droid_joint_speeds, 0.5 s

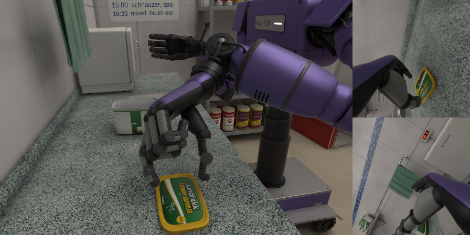R joints 15 13 -26 142 10 -45 104, 626 -8 302, 29 94 16, 95 -31 5, 168, tips 26 -18 216, 37 182 218, 7 183 219, -22 184 213, -49 181 180. L joints 44 63 -33 120 22 -96 19, 729 686 68, 1 65 -76, -100 -2 -2, 59, tips 26 -23 218, 26 -140 219, 11 -76 130, -17 -70 115, -37 -68 104. Torso joints 396. Camera 802 1118 408, -15 -90 -41, -99 17 -2

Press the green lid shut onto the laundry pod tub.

[0.00, 0.00, 0.00, 0.00, 0.00, 0.00, 0.00, 0.00, 0.000, 0.000, 0.000, 0.000, 0.000, 0.000, 0.000, 0.000, 0.000, 0.000, 0.000, 0.000, 0.000, 0.000, 0.000, 0.02, -0.04, -0.06, -0.06, -0.06, 0.01, -0.08, 0.65, 0.000, 0.000, 0.000, 0.000, 0.000, 0.000, 0.000, 0.000, 0.000, 0.000, 0.000, 0.000, 0.000, 0.000, 0.000, 0.000]
